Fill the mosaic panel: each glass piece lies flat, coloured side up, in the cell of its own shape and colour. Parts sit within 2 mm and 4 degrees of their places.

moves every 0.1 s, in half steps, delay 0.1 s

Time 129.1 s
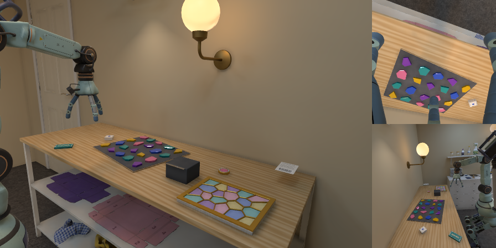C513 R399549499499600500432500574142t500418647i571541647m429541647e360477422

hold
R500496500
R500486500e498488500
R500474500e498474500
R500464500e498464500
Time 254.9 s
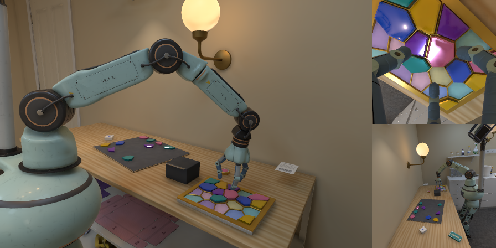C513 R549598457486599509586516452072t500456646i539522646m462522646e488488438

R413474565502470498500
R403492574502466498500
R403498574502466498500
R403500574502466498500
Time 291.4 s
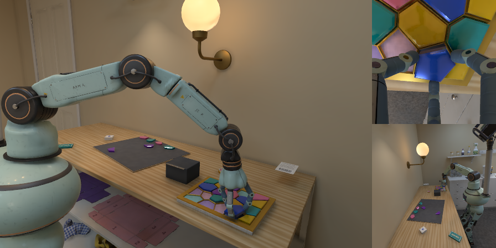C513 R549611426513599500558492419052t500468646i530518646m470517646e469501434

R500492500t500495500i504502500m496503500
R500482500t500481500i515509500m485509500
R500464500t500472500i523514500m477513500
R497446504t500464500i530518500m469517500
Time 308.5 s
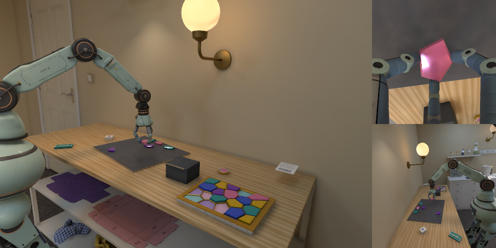C513 R451596558506600501600494507049t500470647i530517646m472517646e387479526

R551498383503538496500
R551498383502538498500
R551500381501538496500
R551500383501538496500
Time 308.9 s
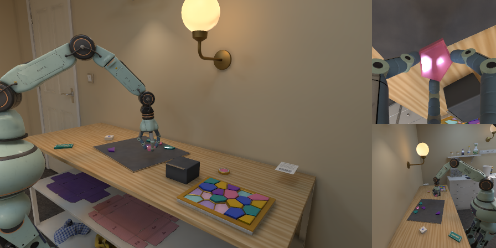C513 R464596528508600500596492474049t500470647i530517646m472517646e394478509

R551498385503536496500
R551500385503536496500
R551500383503538496500
R549500380503538496500
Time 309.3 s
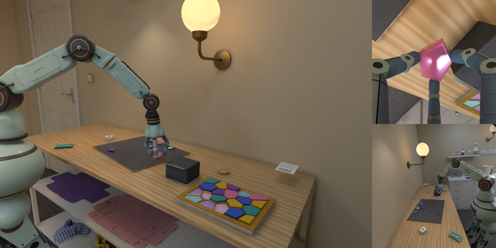C513 R476596502510599500585491447049t500470647i530517646m472517646e400481496

R549500382503534496500
R548502390503528496500
R541504405500520498500i488493496m511496497
R532506424500512498500
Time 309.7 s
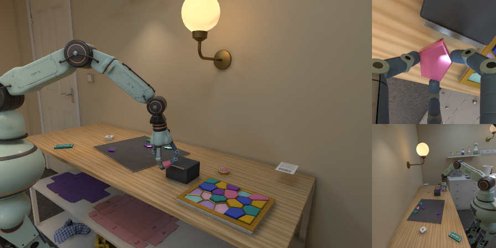C513 R485597480512599500572491431049t500470647i530517646m472517646e403486485

R522506451
R513506472
R504506488
R501502496
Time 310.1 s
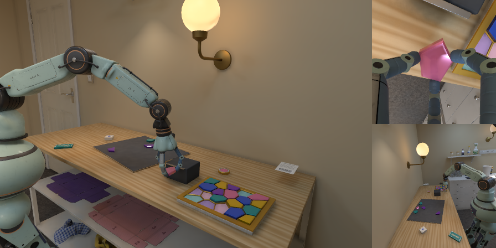C513 R489598471512599500570491429049t500470647i530517646m472517646e406492479

hold
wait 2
B500497500
B500493500
B500488500
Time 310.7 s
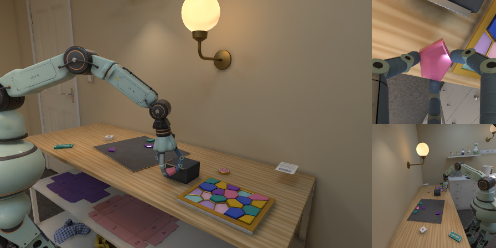C513 R489598470513599500570491429049t500470647i530517646m472517646e407492478

B500484500
B499480500
B499476500
B499472500
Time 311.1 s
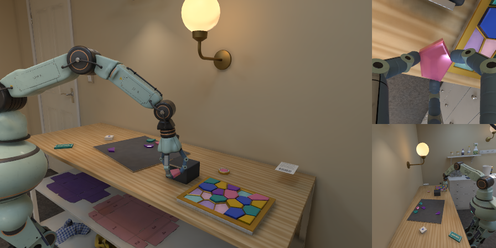C513 R495598466513599500570491429049t500470647i530517646m472517646e412492474

B500469500
B500467500
R502500500i488494496m510495497 B499465500
B499464500
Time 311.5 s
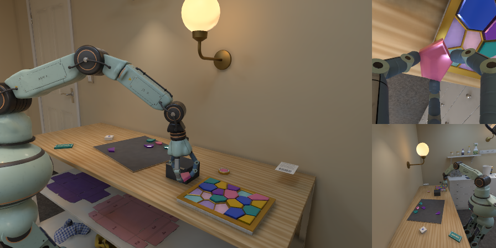C513 R507598457513599500570491429049t500470647i530517646m472517646e426492464

B499464500
B499464500
B499464500
B499465500
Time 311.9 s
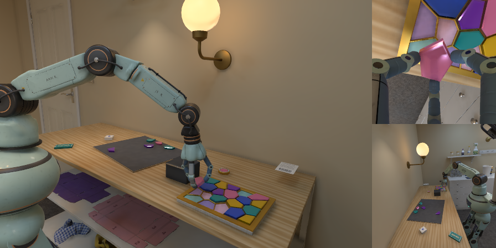C513 R518598448513599500570491429049t500470646i530518646m472517646e435492457

B500468500
B500471500
B499473500
B499476500
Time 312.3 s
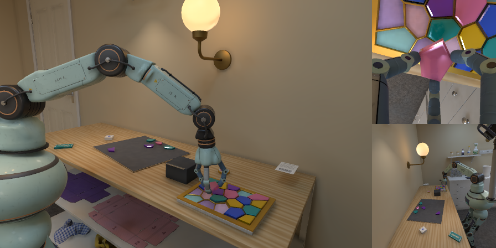C513 R530598440513599500570491429049t500470646i530518646m472517646e447492448

B500480500
B500485500
B500490500
B500495500
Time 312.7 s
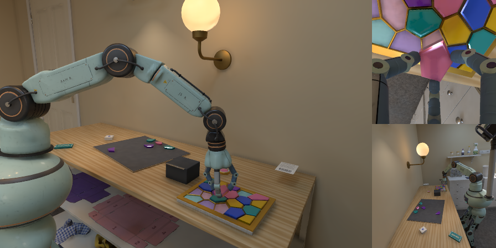C513 R537599434513599500570491429049t500470646i530518646m472517646e454492442

hold
hold
R498518502
R496536501
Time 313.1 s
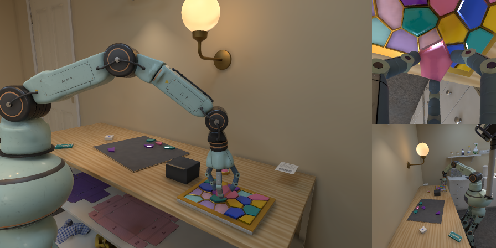C513 R538598434513599500570491429049t500470646i530518646m472517646e455492442

R498538502
R500528500
R498514500
R498504500
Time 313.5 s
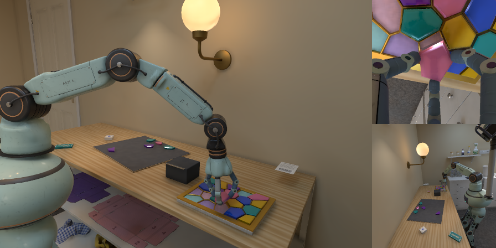C513 R538606434513599500570491429049t500470646i530518646m472517646e457496442

R500500500
hold
R500502500
R502510500
R502518498502502500500
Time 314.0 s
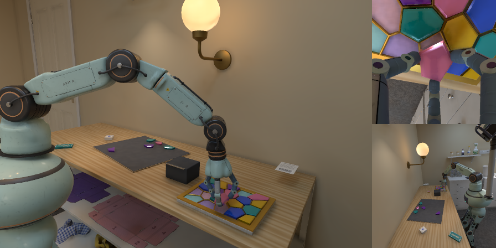C513 R537606434513599500570491429049t500470646i530518646m472517646e457496442

R502522498
R500520498
R500512500
R500504500
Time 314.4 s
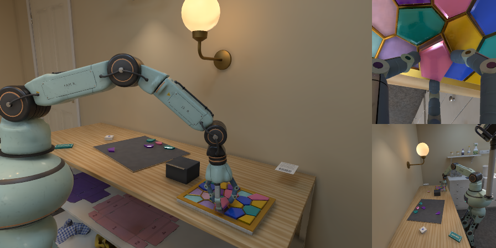C513 R538611434513599501569492428049t500470646i530518646m472517646e458500441

hold
hold
R500500500t500505498i490496497m507497498
R500502500t500502499i497498499m503499499
R498502500t500499500i501500500m499501500
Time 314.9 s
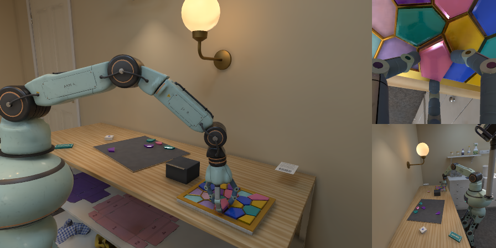C513 R538611434513599501569492428049t500470646i530518646m472517646e458500441

Rt500497500i503501500m498502500
R500492500t500495500i504502500m496502500
R500482500t500488500i508505500m492504500
R500466500t500490500i505503500m494503500
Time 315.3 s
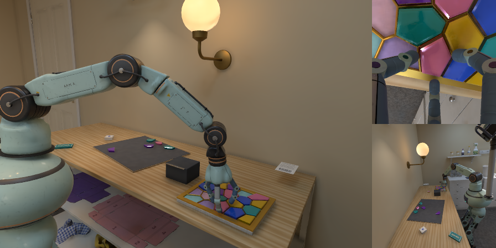C513 R538610434513599501569492428057t500466646i533519646m469519646e458500441

R497448504t500494500i502501500m496502500
R486428524500502500500
R472422550500506502500
R457446578500510502500
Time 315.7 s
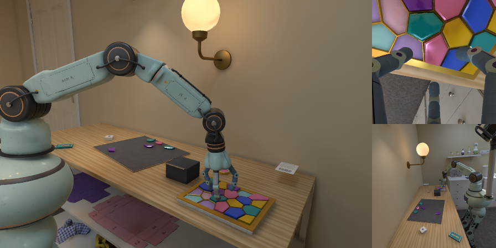C513 R535595439513599500568492427068t500458647i537521646m464521646e453487445

R447478601502514502500
R442494610501514504500
R440498612501516504500
R442500612504516503500
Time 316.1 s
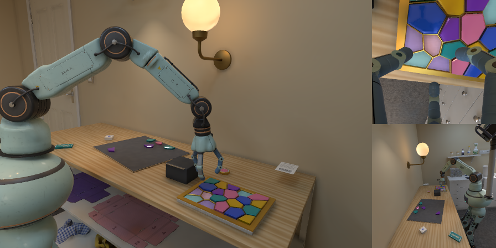C513 R524592459511599499561493421068t500458647i536521646m464521646e448479454

R442500612504516503500
R440502610501516504500
R440502610502516502500
R442500610502516502500
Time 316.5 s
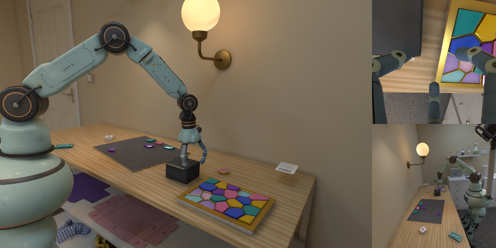C513 R509593487509600499549495413068t500458647i536521646m464521646e440472470

R442498610503516505500
R442500610503516505500
R442500610502516502500
R440500610502516502500
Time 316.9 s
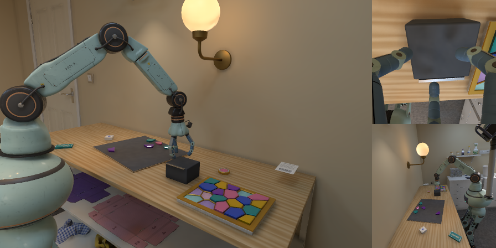C513 R498593508507600499539497408068t500458647i536521646m464521646e435471480

R440500610502516502500
R442500610501516504500
R442500608503516505500
R442502608504516503500
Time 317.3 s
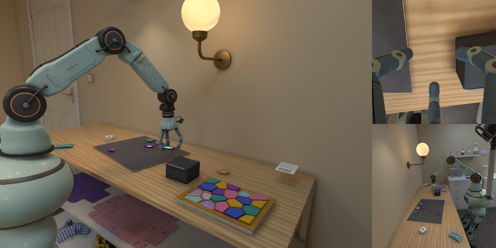C513 R484592533505600499527498404068t500458647i536521646m464521646e429472492

R442502610502516502500
R440500612501516504500
R440500610501516504500
R442500610501516504500
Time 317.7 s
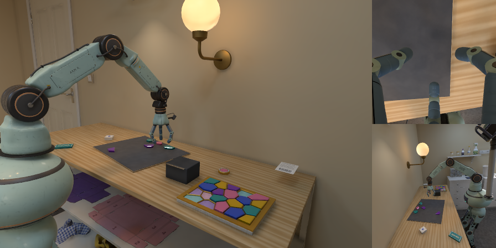C513 R469593560503600499514499401068t500458647i536521646m464521646e421479507

R442500610501516504500
R442502610502514502500
R442506610502512502500
R445522603502510502500
